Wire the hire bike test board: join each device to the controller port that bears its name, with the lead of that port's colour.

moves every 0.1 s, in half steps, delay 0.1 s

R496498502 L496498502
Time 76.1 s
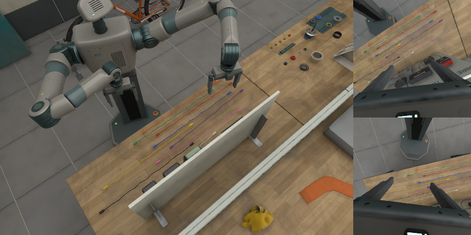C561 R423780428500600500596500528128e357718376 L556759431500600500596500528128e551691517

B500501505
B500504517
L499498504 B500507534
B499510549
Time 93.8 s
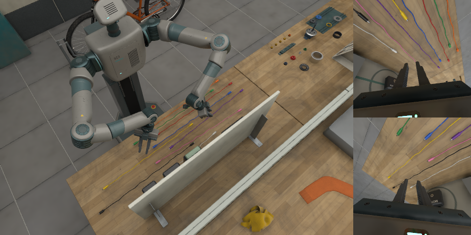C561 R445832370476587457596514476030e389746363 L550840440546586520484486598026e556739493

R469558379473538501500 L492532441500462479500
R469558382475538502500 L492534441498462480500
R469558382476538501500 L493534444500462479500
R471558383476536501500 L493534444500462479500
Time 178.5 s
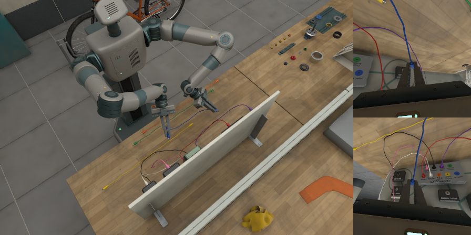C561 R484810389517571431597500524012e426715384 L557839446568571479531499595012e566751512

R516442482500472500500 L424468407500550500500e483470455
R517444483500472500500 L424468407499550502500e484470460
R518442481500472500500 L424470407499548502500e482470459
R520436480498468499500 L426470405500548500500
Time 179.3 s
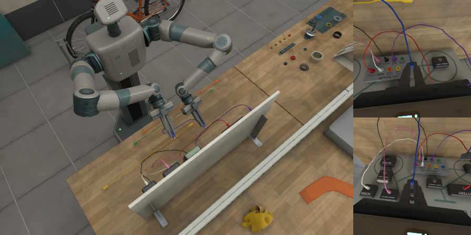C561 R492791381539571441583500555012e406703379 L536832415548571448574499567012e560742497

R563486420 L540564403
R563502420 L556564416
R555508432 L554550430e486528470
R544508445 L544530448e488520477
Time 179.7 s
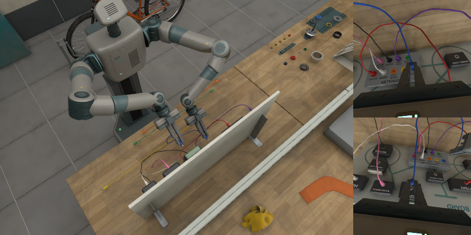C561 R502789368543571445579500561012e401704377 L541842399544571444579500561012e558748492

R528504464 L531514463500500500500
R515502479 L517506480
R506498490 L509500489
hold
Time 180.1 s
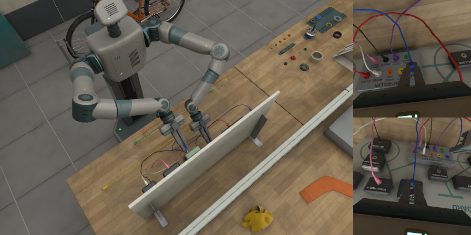C561 R507790361544571445579500562012e403707376 L546845393543571444579500561012e557750489

hold
hold
hold
hold
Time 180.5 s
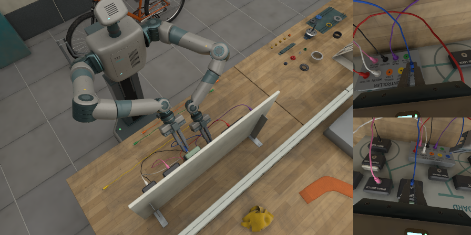C561 R508790361544571445579500562012e403707376 L547845392543571444579500561012e556750489

hold
hold
L497498503
hold
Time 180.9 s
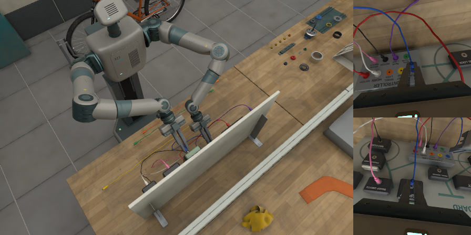C561 R508790361544571445579500562012e403707376 L547845392543571444579500561012e556750489

hold
hold
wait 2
R503496497 L504496495
R506496492497500500500 L509494489
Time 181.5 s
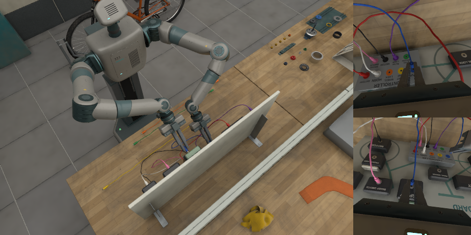C561 R508790361544571445579500562012e403707376 L547845393543571444579500561012e556750489

R508496491 L510492485
R509498489 L509494487
R509498487 L510496488498500499500
R510498485 L512496486
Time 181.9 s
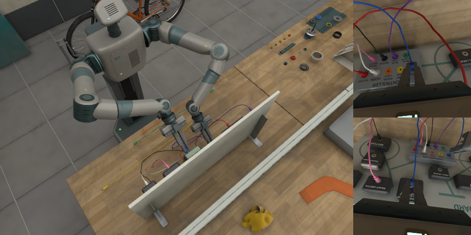C561 R509790359544570444579500561012e404708376 L548845391543571444579500561012e556750489

R510498485 L513496485497500497500
R510498482498500499500 L514496483
R512498479497500497500 L518494481
R515498476495500496500 L521494478495500496500
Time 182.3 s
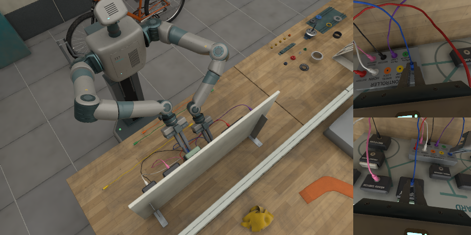C561 R511790358543571444579500562012e405709376 L549845389543571444579500561012e556750488

R517498470 L525494474
R517498470495500496500 L527494471
R516498472 L527494471
L525494474492498494500
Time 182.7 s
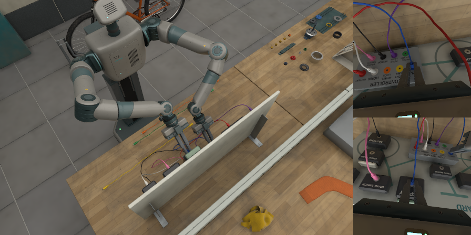C561 R511790357544571444578500562012e406710376 L550845388543571444579500561012e555750488

hold
hold
hold
hold
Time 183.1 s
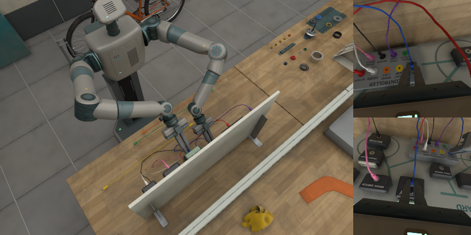C561 R511790357544571444578500562012e406710376 L551845388543571444579500561012e555751487

R509498484 L513494488495500496500
R501498496497500497500e499490504 L504496498497500497500
R496498502498500499500e497488503 L499496504498500499500
R494498508500500500500 L494498508
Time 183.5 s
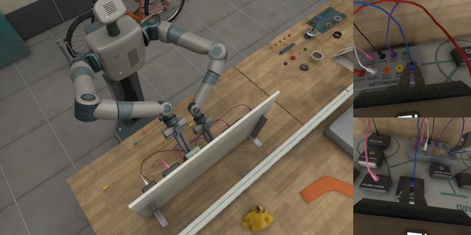C561 R511790357544571444578500562012e406710376 L551845388543571444579500561012e555751487

R492498509 L492498509500500500500
hold
hold
hold
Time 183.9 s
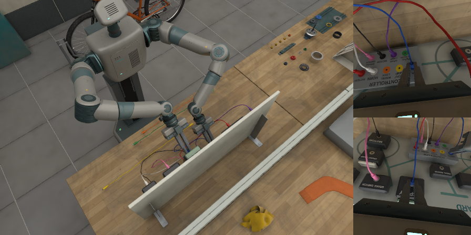C561 R511790357544570444578500562012e405708376 L551845388543570443579500561012e556750488

hold
hold
hold
R496496505500500500500 L496496505500500500500
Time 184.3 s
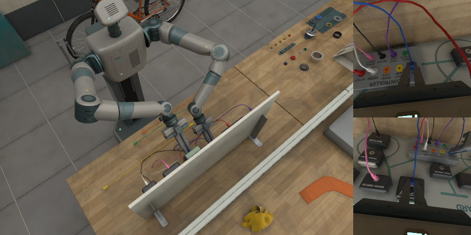C561 R511790357544570444578500562012e405708376 L551845388543570443579500561012e556750488

hold
hold
hold
R495496506500500500514 L496496505500500500514
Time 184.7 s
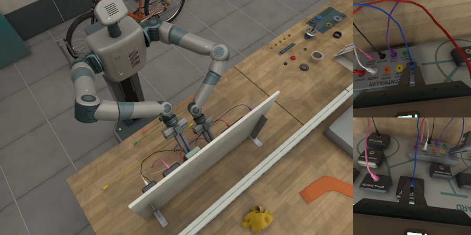C561 R511790357544570444578500562012e405708376 L551845388543570443579500561012e556751489

hold
hold
hold
L499498502
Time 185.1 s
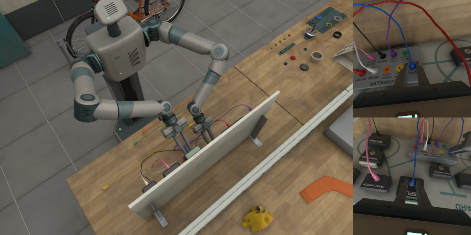C561 R511789357544570444578500562026e405708376 L550844388543570443579500561026e556750489

R490486512502500501500 L488486514503500500500
R474468531 L474468533
R452446556502506501500 L456446557
R434432578500514500500 L438434579
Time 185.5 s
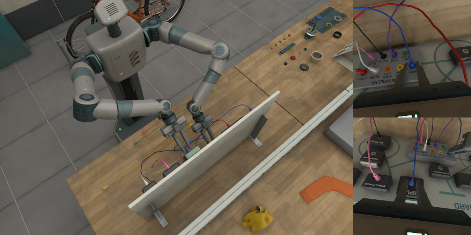C561 R509787359544571444578500562026e404707377 L548842391543570444579500561026e556749489

R418438585500526500500e492436535 L431434596500496500500
R403452583500536500500e502438538 L431446609500490500500
R390488556499544502500e505460528 L451472613500480500500
R380526524500548503500e504486511 L474498611500466500500
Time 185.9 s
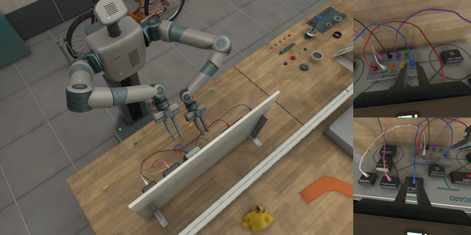C561 R498779371538570440585500553026e401697381 L539833403544570444578500562026e559743495

R376558492500548503500e501514493 L491518597500458500500
R376578470502548501500e498530480 L497530581500452500500
R378586462500546500500 L492532562502450501500
R377590459500546500500 L484532550503448500500
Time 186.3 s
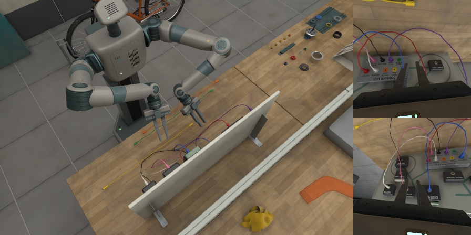C561 R478787372519571432596500527026e401696382 L537835421555570456562501578026e559747495

R379590460499546502500 L478528539501448498500
R379590460499546502500 L471526531501450498500
R380590462499546502500e473586448 L468526525501450498500e455548433
R378590462500546500500e464598446 L463524521500450500500e451536427
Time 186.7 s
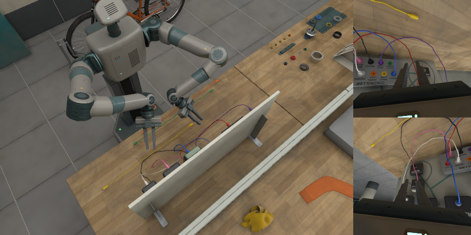C561 R459802365502570429600500503026e399704376 L533840427565571473538500592026e555755486

R379590463500546500500 L459524518500450500500e444522424
R378590462500546500500 L456522512500450500500e438512421
R379590463500544500500 L453520512500450500500e437502423
R381590464500544500500 L453520512500450500500e436502427
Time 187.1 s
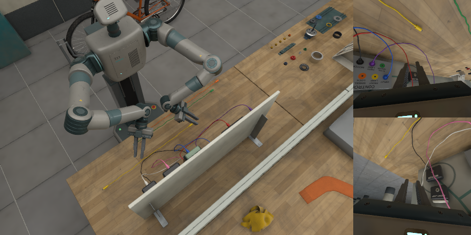C561 R440816358484571431597500478026e393718368 L527844429570571492511500599026e547759475

R381590467499544502500 L453520512500450500500e435502432
R384590467499546502500e442584472 L451520511500450500500e435500440
R384590467500546500500e431598473 L451522511500450500500e439502443
R384590467500546500500e423596477 L451522511500450500500e439502448
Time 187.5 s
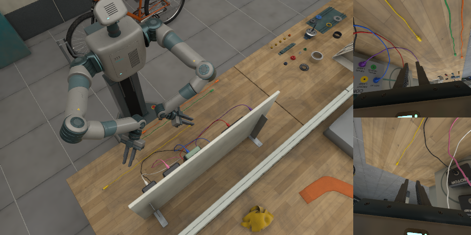C561 R422831352467571437589500454026e385730363 L520848431570571512484500599026e537759464

R382590468500544500500 L450524513500450500500e442502454
R384590470500542500500e427586490 L451528514500450500500e449516462
R390592469499540502500e423592492 L456538518500452500500e458520469
R397596467500536500500 L462546520500452500500e460528474
